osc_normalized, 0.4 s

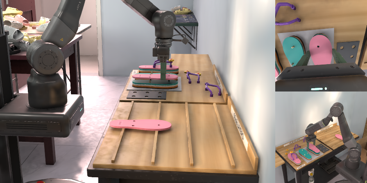R 495 182 68, 0 0 -100, 0 -100 0, 75. Base. Camera 531 -1320 459, -9 95 -30, 100 9 -1

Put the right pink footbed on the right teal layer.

[0.005, -0.004, -0.031, 0.000, 0.000, 0.000, -0.26, 0.000, 0.000, 0.000]
